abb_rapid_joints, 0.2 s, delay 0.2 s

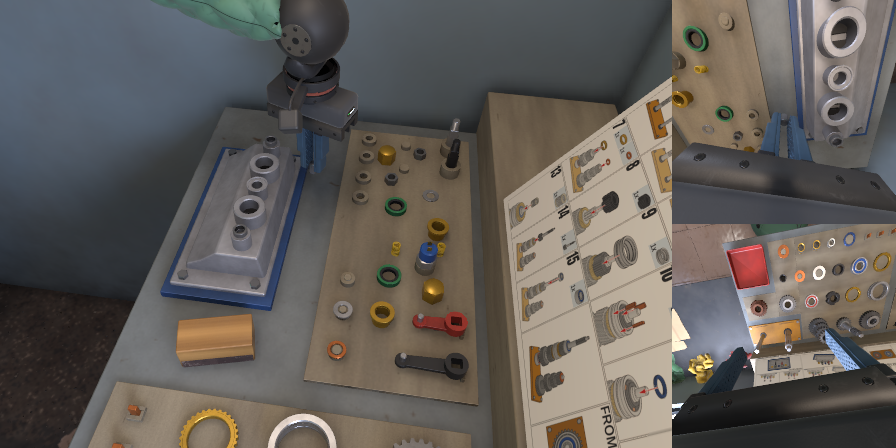R joints 108 43 -88 118 -72 96 -104, 632 -105 401, 0 0 -100, 0 100 0, 110. L joints 79 84 -89 101 86 -80 83, 655 666 94, 0 1 -100, -91 42 0, 11. Torso joints 668. Base. Camera 710 112 601, -2 65 -76, 100 6 2
T_ROB_R: MoveAbsJ [108.4,42.6,-88.0,117.7,-71.5,96.2,-103.6], vmax, fine, tool0;
T_ROB_R: g_MoveTo 110.0;
T_ROB_L: MoveAbsJ [78.9,83.6,-88.9,101.0,86.2,-80.0,82.9], vmax, fine, tool0;
T_ROB_L: g_MoveTo 11.0;
Set_torso [667.9];
Set_base [0.0,0.0,0.0];

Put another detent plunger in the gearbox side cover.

T_ROB_R: MoveAbsJ [108.4,42.6,-88.1,117.6,-71.6,96.2,-103.7], vmax, fine, tool0;
T_ROB_L: MoveAbsJ [79.7,90.9,-86.3,104.1,88.0,-83.3,78.6], vmax, fine, tool0;
T_ROB_L: g_MoveTo 8.2;
Set_base [0.1,0.0,0.0];
